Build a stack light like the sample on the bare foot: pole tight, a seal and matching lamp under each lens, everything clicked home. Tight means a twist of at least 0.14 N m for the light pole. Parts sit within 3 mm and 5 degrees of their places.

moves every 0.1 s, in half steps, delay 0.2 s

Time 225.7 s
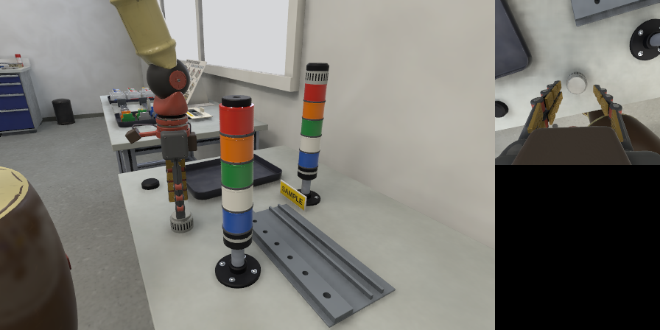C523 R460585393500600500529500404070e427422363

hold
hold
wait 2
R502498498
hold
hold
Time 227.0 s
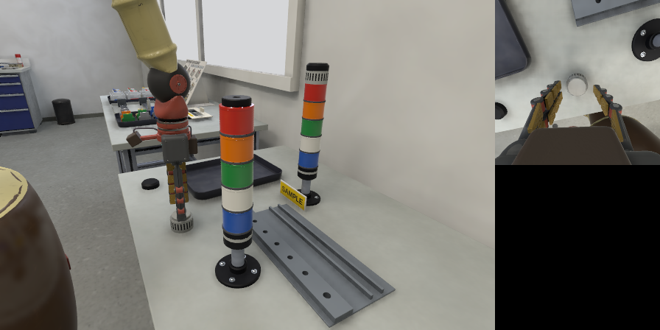C523 R460587394500600500529500404070e428423364

hold
hold
R500496498500500500460
R500496498500500500460
R500496500500500500460
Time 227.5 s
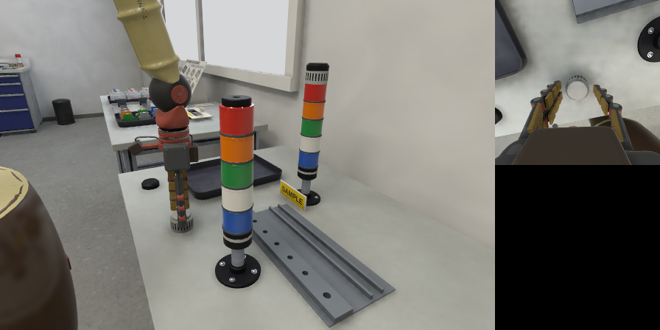C523 R461591394500600500529500404070e430426366

hold
R500498498500500500460
R500498498500500500460
R500498498500500500490
R498498498500500500490
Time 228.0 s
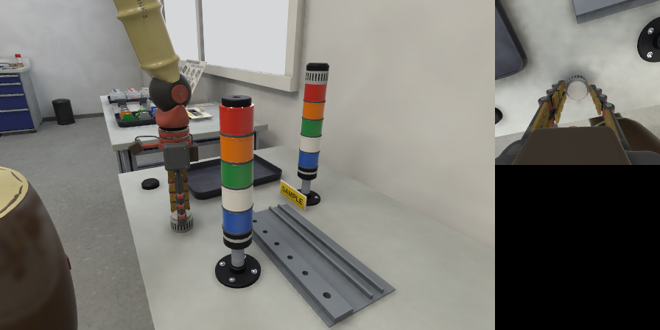C523 R461591394500600500529500404053e430426366

R500494498500500500490
R500474498
R502446498
R509414496
R519396491
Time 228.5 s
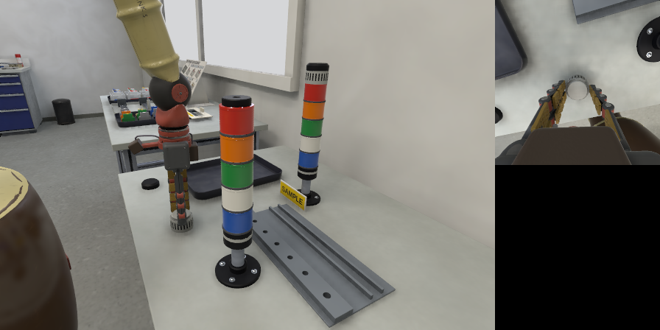C523 R461589394500600500530500404052e429425365

R532386488
R542388484
R550390483
R554390482
R551388481
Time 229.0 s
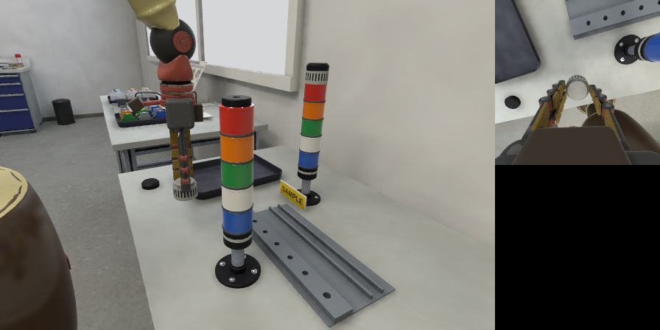C523 R467562391500600500530500404052e418409350

R549388479
R549388477
R549388477500500500500
R546388475
R544388472
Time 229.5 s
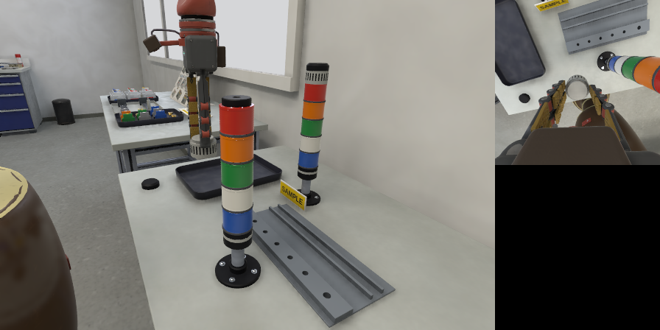C523 R480535386500600500529500404052e410401341

R537388467
R533390457
R528398442
R527414424
R530444407
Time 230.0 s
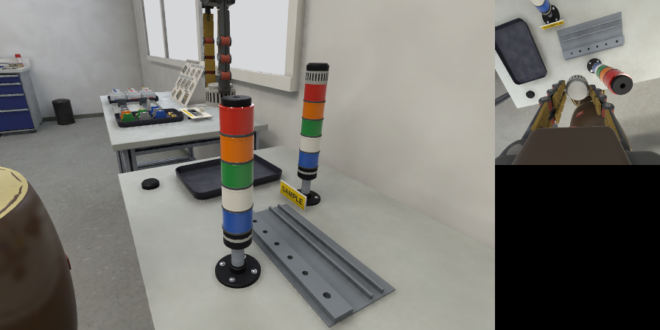C523 R488511379500600501529501404052e405397335

R531474403
R523510425
R515530457
R503528483
hold
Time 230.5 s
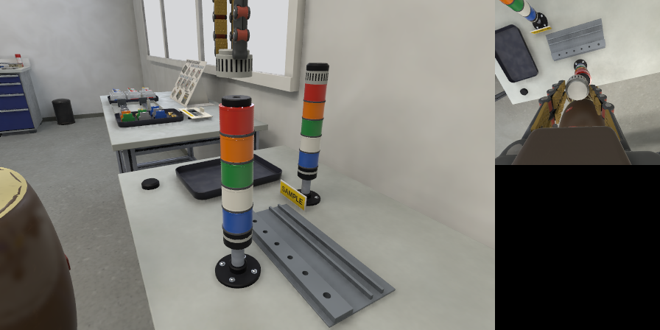C523 R495500359499600501529501404052e402396330

hold
R496496499
hold
hold
R500510500
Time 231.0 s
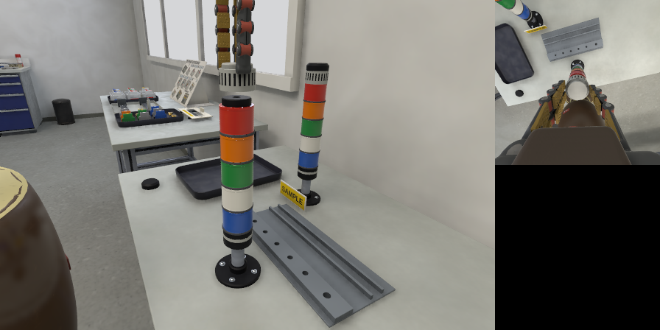C523 R496504357500600500529500404052e403396330

R498524500
R498530500
R498526500
R498524498
R496526499
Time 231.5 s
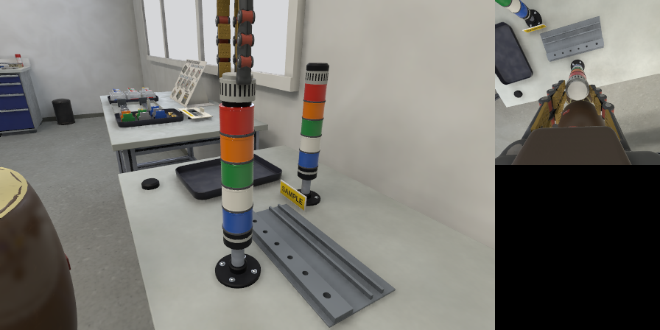C523 R496508357499600500529500404052e405397330

R496528499
hold
hold
hold
R498518498
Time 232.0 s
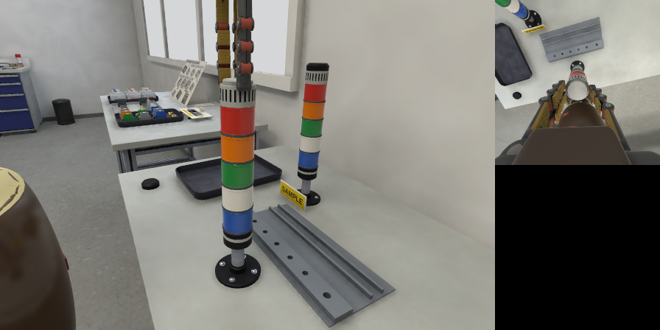C523 R496509357501600500529500404052e406397331

R498510498
R498500498
R498494498
R498492498
hold
hold
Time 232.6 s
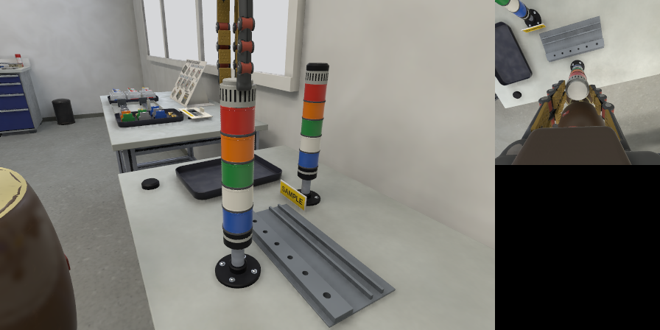C523 R496509357500600499529500404052e406397331

R498492500500500500510
R498492500500500500509
hold
hold
hold
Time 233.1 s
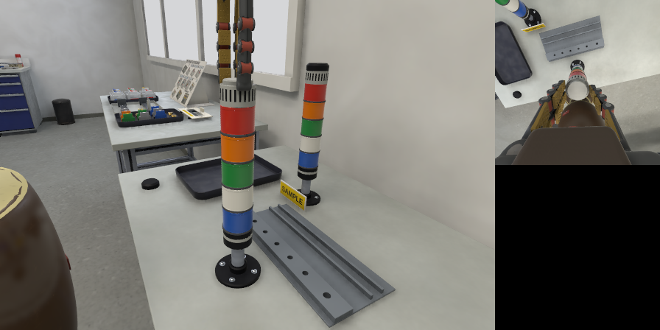C523 R496509357500600499529500404053e405397331

hold
R498486498
R496464501
R485452521502500500509
R469460554
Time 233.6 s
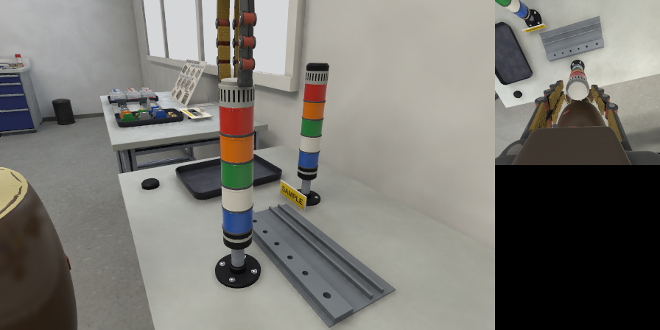C523 R496506357499600500529500404061e404396330

R454480583500500500500
R449496599
R447508603
R447516601
R446526597
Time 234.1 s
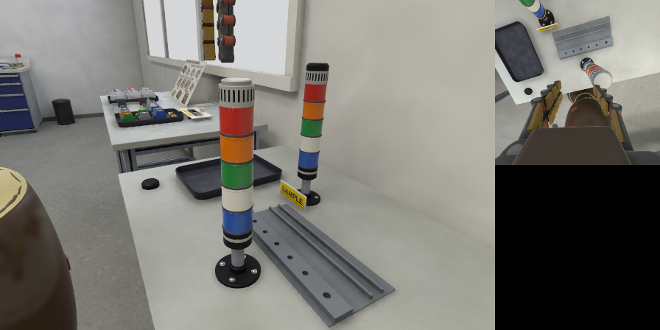C523 R487502377500600499529499404070e400396332

R448538593
R450552586
R453564580
R454574571
R451578566
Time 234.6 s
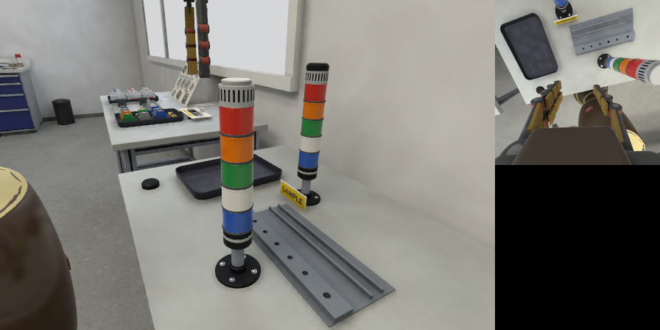C523 R475513400500600499529499404070e403398340

R446578561
R441578557502500500500
R439578554
R437578554
R436576552
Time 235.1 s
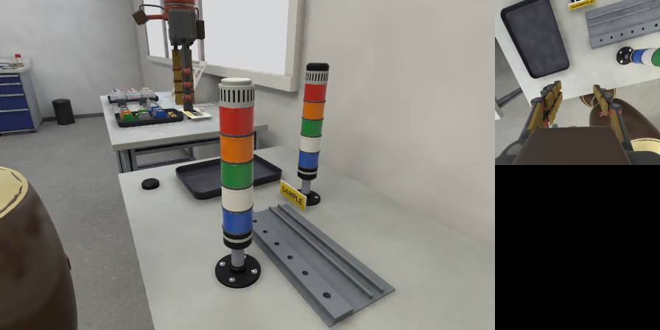C523 R463530415500600499529499404070e406401349

R436578552
R436578550
R436578548
R436576548
R434576549
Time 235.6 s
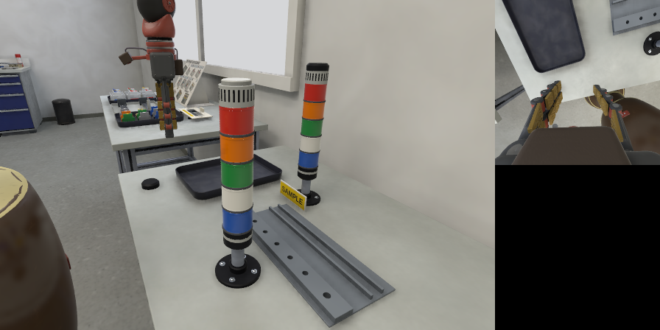C523 R447550429501600499529499404070e408408363

R434578550
R434578549
R439578545
R446576540
R460572527
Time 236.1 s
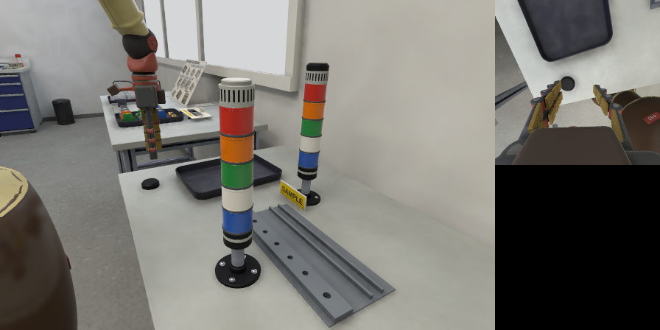C523 R429572443500600499529499404070e406420382

R478562512
R494542503
R499520496
hold
R500496498500500500500
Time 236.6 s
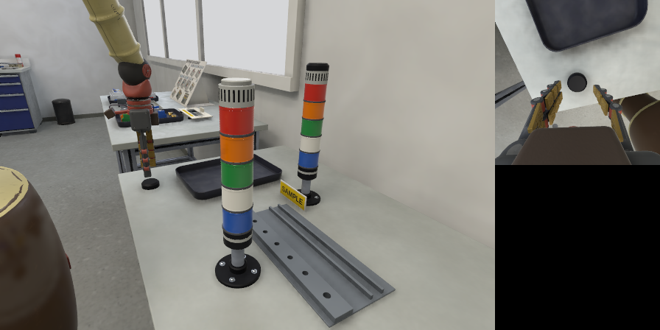C523 R423585448500600500529500404070e406429391

hold
hold
R502522500
R502542500
R502554498
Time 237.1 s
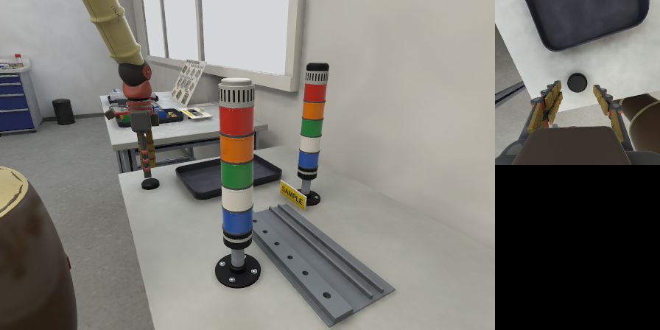C523 R423586448500600500529500404070e406430393

R502544500
R501526496
hold
hold
R500496498502500500460
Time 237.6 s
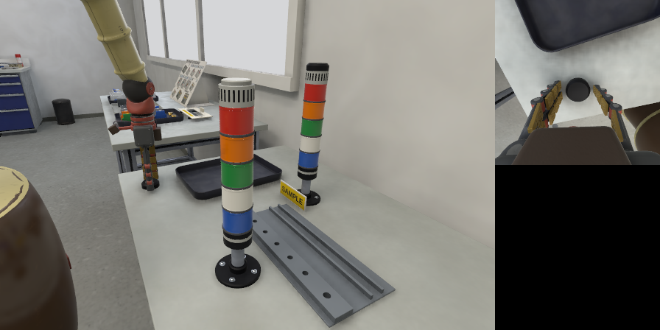C523 R424596448500600499529499404070e408437398

R500498498500500500460
R500498498500500500460
hold
hold
R500496498500500500460
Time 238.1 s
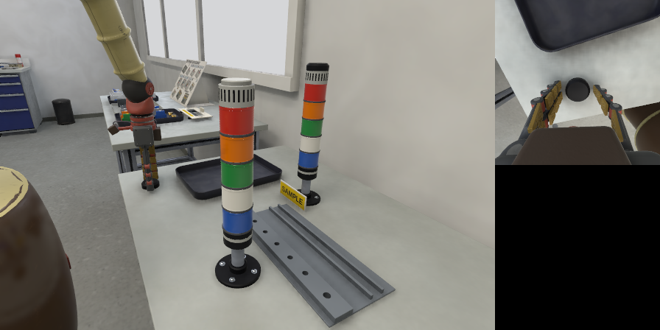C523 R424596448500600500529500404067e408437397

R500496498500500500460
R500496498500500500460
R502496498500500500490
R502496498500500500490
R502492498502500500490
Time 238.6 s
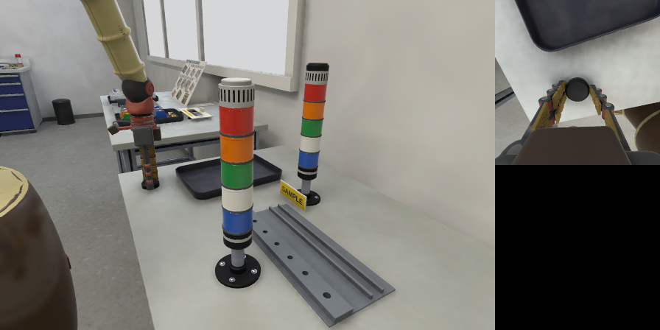C523 R424596448500600499529500404052e408437397

R499472496
R503448495
R514420487
R528406475
R548404461
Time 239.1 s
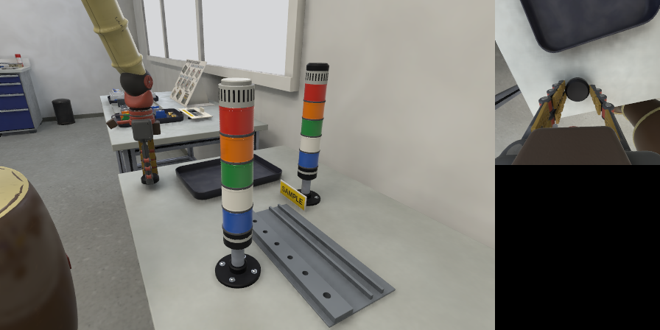C523 R424590448500600501529501404052e407433395

R560412451
R569420443
R571420443
R571420443
R569420441
